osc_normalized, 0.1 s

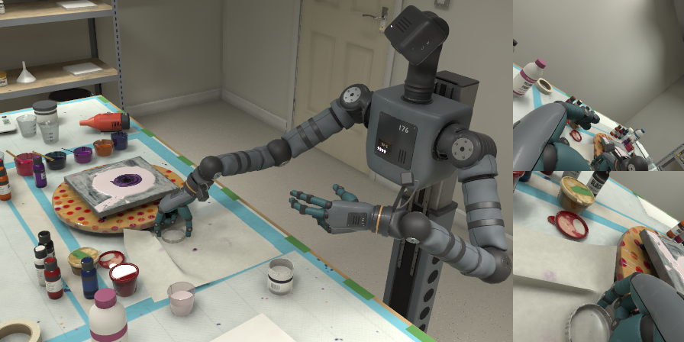R 599 -318 15, 0 0 -100, 83 -56 0, 42, tips 14 7 125, 15 85 126, 6 44 69, -9 40 61, -21 40 55. L 448 68 279, -8 -100 -6, -99 8 -6, 96, tips 15 12 123, 24 -105 124, 6 -106 125, -10 -40 66, -22 -39 60. Camera 1196 815 873, -54 -70 -46, -80 60 4

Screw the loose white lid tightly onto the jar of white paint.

[0.001, 0.000, 0.015, 0.000, 0.000, 0.000, 0.22, 0.000, 0.054, 0.003, -0.001, -0.057, 0.001, 0.000, 0.000, 0.000, 0.000, 0.000, 0.000, -0.010, 0.002, -0.002, 0.000, 0.000, 0.000, 0.000, 0.000, 0.000, -1.00, 0.000, 0.000, 0.000, 0.000, 0.000, 0.000, 0.000, 0.000, 0.000, 0.000, 0.000, 0.000, 0.000, 0.000, 0.000]
